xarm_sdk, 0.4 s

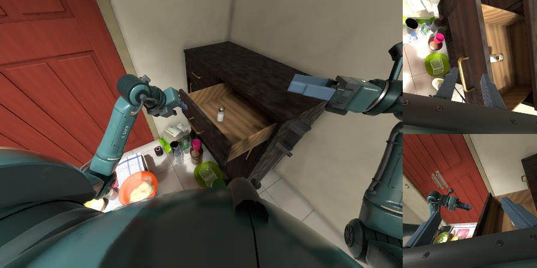R 460 -126 340, 33 94 -7, 91 -34 -25, 110. L 487 210 167, 63 -24 -74, 26 -83 49, 42. Camera 105 20 503, 63 17 -76, 25 -97 0
right.set_servo_cartesian([460.1, -125.6, 339.9, -105.7, -75.0, -4.1])
right.set_gripper_position(850)
left.set_servo_cartesian([486.5, 209.9, 166.8, 146.3, -27.5, 34.8])
left.set_gripper_position(322)

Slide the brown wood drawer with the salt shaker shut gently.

right.set_servo_cartesian([460.1, -125.6, 339.8, -105.6, -75.0, -4.2])
left.set_servo_cartesian([491.1, 196.1, 139.4, 150.0, -12.0, 39.8])
